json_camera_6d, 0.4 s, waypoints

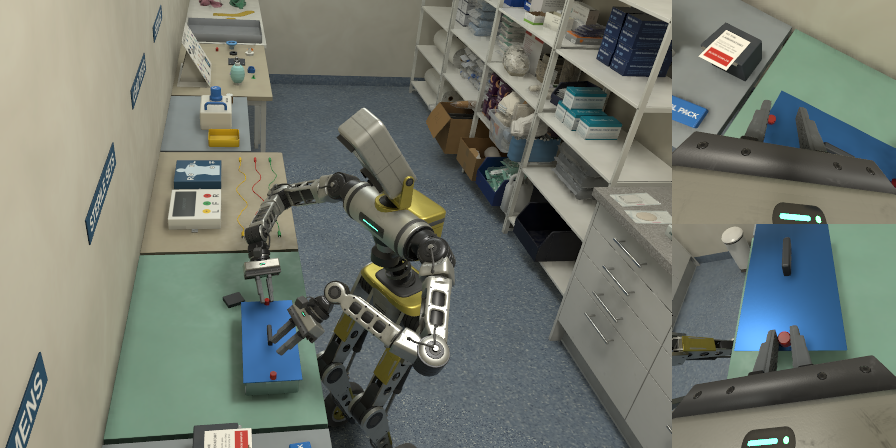R -216 233 1916, 19 95 -25, -94 11 -31, 18. L -152 320 1629, -75 67 4, -42 -52 74, 36. Base. Camera 1348, 8 -84 -54
{"right": {"position": [-0.216, 0.233, 1.916], "rotation": [0.265, -0.301, -0.916, -0.944, 0.111, -0.309], "gripper": 0.018}, "left": {"position": [-0.152, 0.320, 1.629], "rotation": [-0.517, -0.536, -0.667, -0.421, -0.520, 0.743], "gripper": 0.036}, "base": [0.000, 0.000, 0.000]}

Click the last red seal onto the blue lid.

{"right": {"position": [-0.216, 0.229, 1.915], "rotation": [0.263, -0.303, -0.916, -0.945, 0.112, -0.308], "gripper": 0.036}, "left": {"position": [-0.152, 0.320, 1.629], "rotation": [-0.517, -0.536, -0.668, -0.421, -0.520, 0.743], "gripper": 0.036}, "base": [0.000, 0.000, 0.000]}
